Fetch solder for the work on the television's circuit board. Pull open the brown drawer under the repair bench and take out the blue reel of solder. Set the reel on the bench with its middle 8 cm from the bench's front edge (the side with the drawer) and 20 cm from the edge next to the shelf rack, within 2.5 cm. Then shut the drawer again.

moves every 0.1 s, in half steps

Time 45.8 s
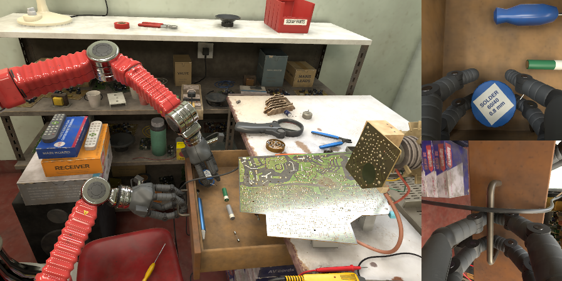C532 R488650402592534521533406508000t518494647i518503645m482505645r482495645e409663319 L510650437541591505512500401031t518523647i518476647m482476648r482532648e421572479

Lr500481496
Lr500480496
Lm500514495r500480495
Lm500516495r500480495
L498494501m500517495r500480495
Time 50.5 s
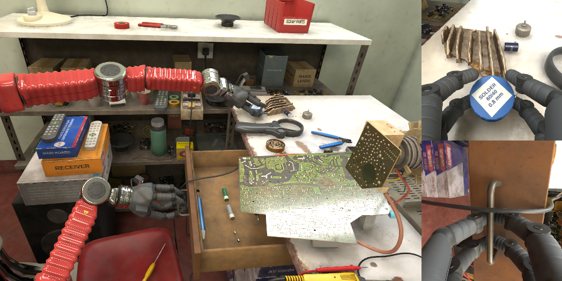C532 R488649402592534521533406508000t518494647i518503645m482505645r482495645e409663319 L554620509582550529533501406033t518525647i518476647m482474647r482527647e426587473

Lt500509500i500491500m500528487r500470486
Lt500511500i500489500m500524489r500475488
Lt500511500i500488500m500519491r500480490
Lt500511500i500488500m500513494r500485493
Lt500511500i500488500m500507496r500492496
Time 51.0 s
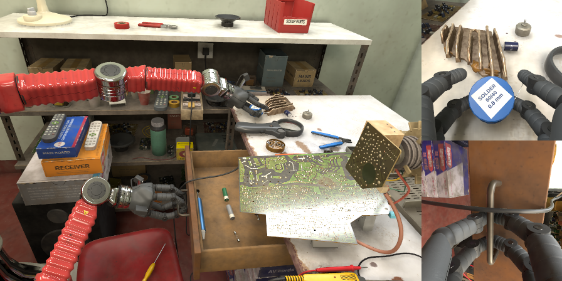C532 R488650402592534521533406508000t518494647i518503645m482505645r482495645e409663319 L554620508582550529533501406065t518541647i518460647m482473644r482527645e426587473

Lt500509500i500491500m500502498r500496498
Li500494500m500499500r500500499
Lm500495501r500504501
Lm500492502r500508502
Lm500490502r500511502
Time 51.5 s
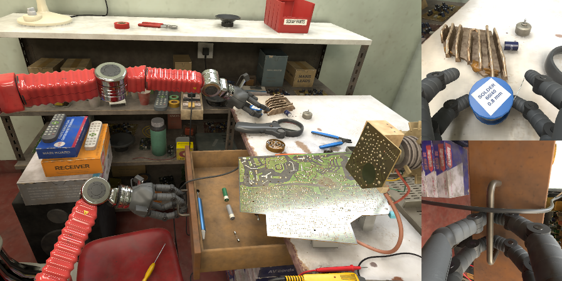C532 R488649402592534521533406508000t518494647i518503645m482505645r482495645e409663319 L554621508582550529533501406079t518548647i518452647m482466645r482533645e426587473

Lm500486502r500512502
Lm500488501r500511501
Lm500491500r500509500
Lr500506500
L497494499
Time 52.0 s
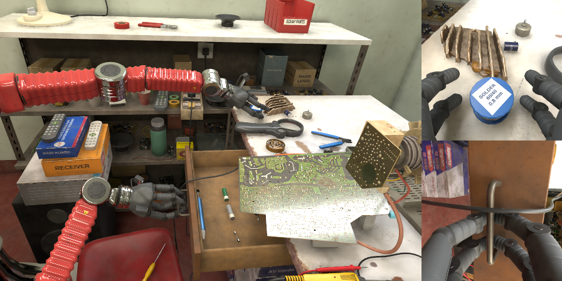C532 R488649402592534521533406508000t518494647i518503645m482505645r482495645e409663319 L554620508582550529533501406079t518548647i518452647m482453646r482547647e426587473

L497492499r500502500
L497486499
L495476499
L489466497498500501500
L481462495497500507500
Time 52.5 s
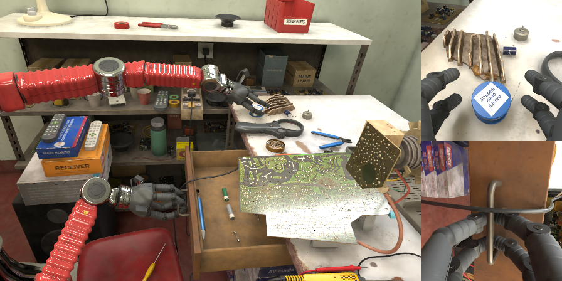C532 R488649402592534521533406508000t518494647i518503645m482505645r482495645e409663319 L553616508581550529533501406079t518548647i518452647m482452646r482548647e424584475

L472464491496500512500
L450458483492500519500
L428452478491500524500
L415456474491502524500
L416470473492502521500
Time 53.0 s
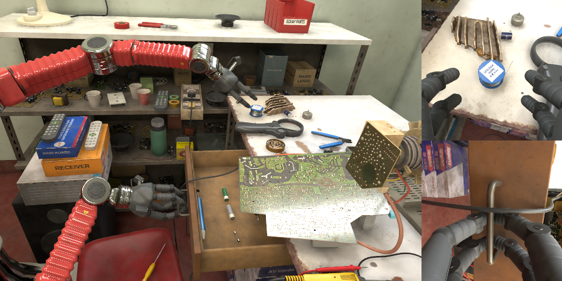C532 R488649402592534521533406508000t518494647i518503645m482505645r482495645e409663319 L539607503573564525533500405079t518548647i518452647m482452646r482548647e414570488

L434482479493500516500e459462536
L456488485495500510500e475474520
L476492491e490492511
Le498498504
hold
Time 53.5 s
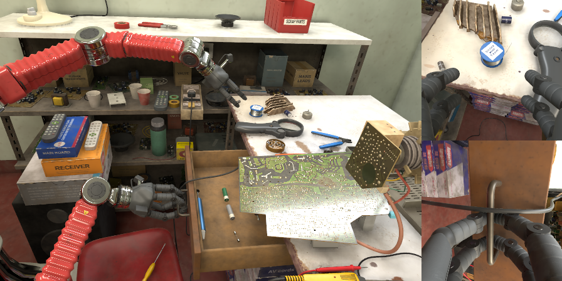C532 R488650402592534521533406508000t518494646i518503645m482505645r482495645e409663319 L529606500567570523533499405079t518548647i518452647m482452646r482548647e408565494

hold
R503494501
R510496501
R520496502
R529496501
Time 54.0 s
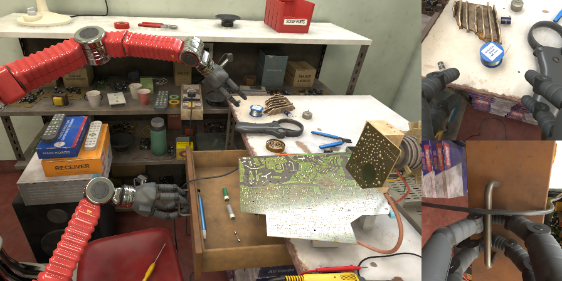C532 R491649402592534521533406508000t518494646i518503645m482504645r482495645e410662319 L529605500567570523533499405079t518548647i518452647m482452646r482548647e408564494

R540496504
R547496504
R550496505
R547496504e525480506
R547496504
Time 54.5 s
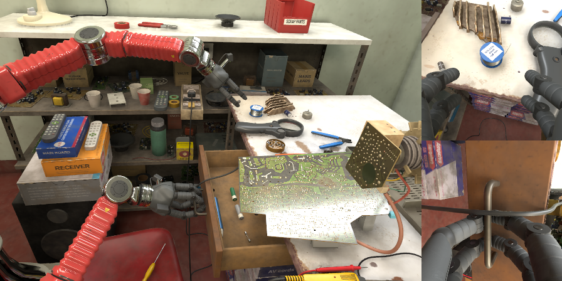C532 R502649404592534521533406508000t518494646i518503645m482504645r482495645e415659322 L529605500567570523533499405079t518548647i518452647m482452646r482548647e408564494

R549496503
R547496504
R547496504
R544496504
R543496505
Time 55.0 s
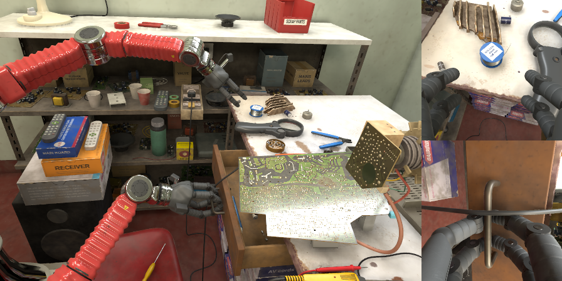C532 R515649405592534521533406508000t518494646i518503645m482504645r482495645e420654325 L529605500567570523533499405079t518548647i518452647m482452646r482548647e408564494

R542496503
R542496503e522476510
R540496504
R537496503
R535496504
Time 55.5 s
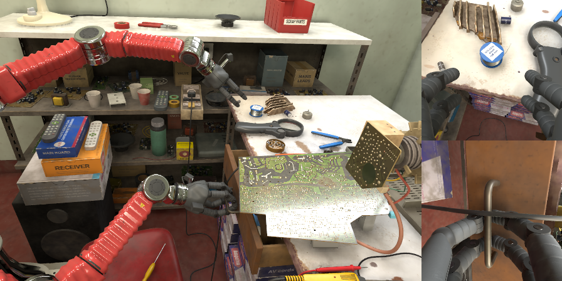C532 R525649406592534521533406508000t518494646i518503645m482504645r482495645e424648328 L529605500567570523533499405079t518548647i518452647m482452646r482548647e408564494

R535496504
R534496503
R533496504
R530496503
R530496503
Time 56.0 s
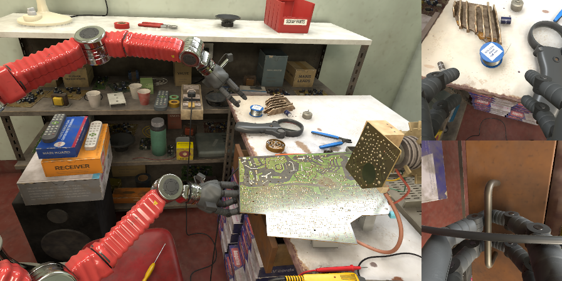C532 R534649407592534521533406508000t518494646i518503645m482504645r482495645e428644332 L529605500567570523533499405079t518548647i518452647m482452646r482548647e408564494

R527496502
R527496502
R524496502
R524496502
R523498503
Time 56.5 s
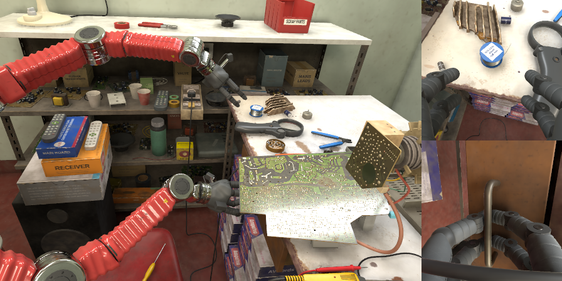C532 R541649408592534521533406508000t518494646i518503645m482504645r482495645e430639336 L529605500567570523533499405079t518548647i518452647m482452646r482548647e408564494

R520498502
R520496502
R519496500
R517496501
R515496502
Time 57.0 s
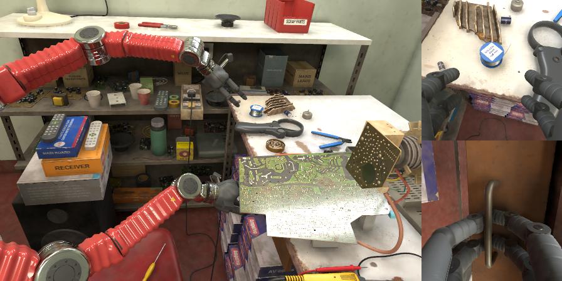C532 R545649409592534521533406508000t518494646i518503645m482504645r482495645e432635339 L529605500567570523533499405079t518548647i518452647m482452646r482548647e408564494

R514496501
R513496502
R512496500
R510496501
R509496499
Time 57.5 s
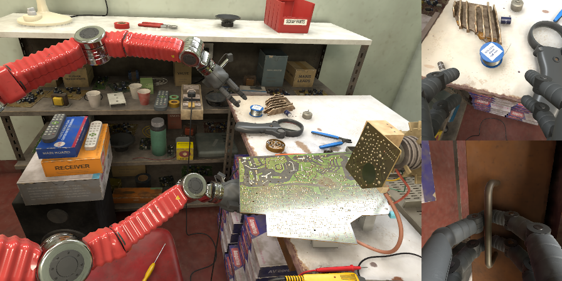C532 R549649409592534521533406508000t518494646i518503645m482504645r482495645e433632342 L529605500567570523533499405079t518548647i518452647m482452646r482548647e408564494

R507496500
R505496501
R504496500
R504496500
hold
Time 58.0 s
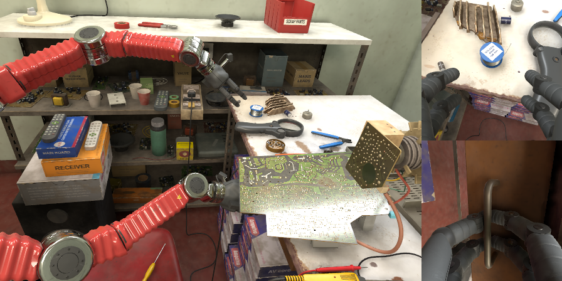C532 R549649409592534521533406508000t518494646i518503645m482504644r482495645e433631343 L529605500567570523533499405079t518548647i518452647m482452646r482548647e408564494

R504498500m500467477
hold
hold
hold
hold
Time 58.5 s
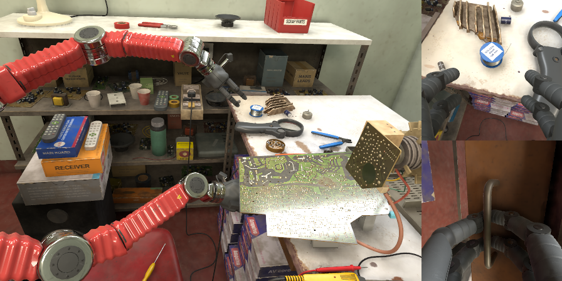C532 R549649409592534521533406508000t518494646i518503645m482504644r482495645e433630343 L529605500567570523533499405079t518548647i518452647m482452646r482548647e408564494

R502498499i500468477
R500498500t500518488i500477485m500477485r500525484
R497498499t500498497i500500497m500500497r500502496
R495498499t500483500i500519502m500519502r500483501
Rt500481501i500522503m500521503r500480502
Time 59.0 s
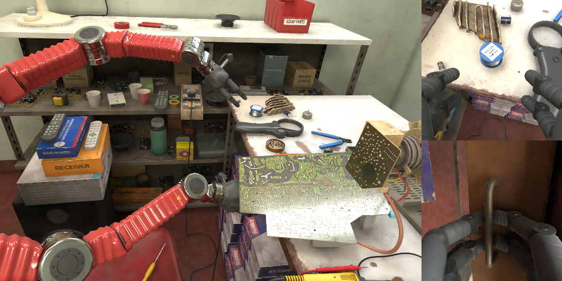C532 R549650409592534521533406508009t518485646i518511645m482510644r482488645e433631342 L529605500567570523533499405079t518548647i518452647m482452646r482548647e408564494

R494496501i500520503m500519503
R496494500500500500500m500517503
R497494499i500507501m500517503
R488490496i500506501m500516503e502506485
R473484493m500516503
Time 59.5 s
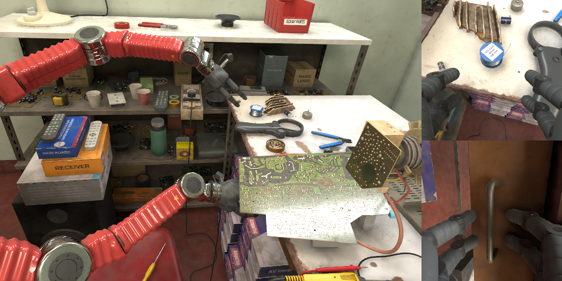C532 R546649409592534521533406508037t518474647i518527647m482526647r482475647e433633341 L529605500567570523533499405079t518548647i518452647m482452646r482548647e408564494

R448476487i500501500m500513502
R426466486i500499500
R411462481m500503500
R408462479m500494499e476544449
R408462479m500491499e478536455
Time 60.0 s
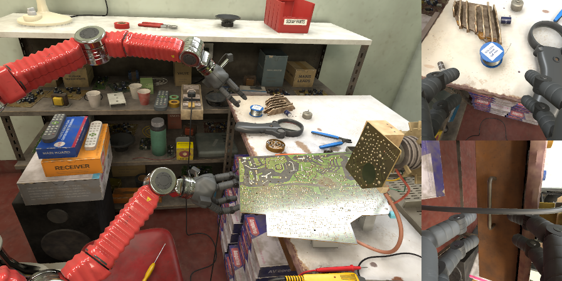C532 R527641404592534521533406508036t518474647i518527647m482533647r482474647e428644328 L529605500567571523533499405079t518548647i518452647m482452646r482548647e408564494

R416466481e479530466
R436474487
R460482491m500498500
R478488495
Rm500499500
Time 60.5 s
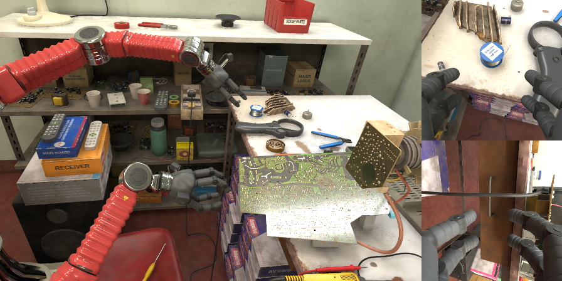C532 R515636401592534521533406508036t518474647i518527647m482527647r482474647e425649323 L529605500567570523533499405079t518548647i518452647m482452646r482548647e408564494

hold
hold
hold
hold
hold
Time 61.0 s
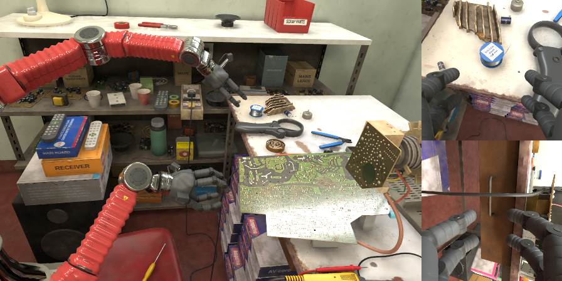C532 R515636401592534521533406508036t518474647i518527647m482526647r482474647e425649323 L529605500567570523533499405079t518548647i518452647m482452646r482548647e408564494

hold
hold
hold
hold
hold
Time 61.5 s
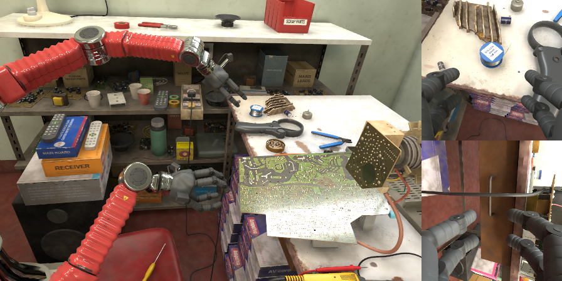C532 R515636401592534521533406508036t518474647i518527647m482526647r482474647e425649323 L529605500567570523533499405079t518548647i518452647m482452646r482548647e408564494

done
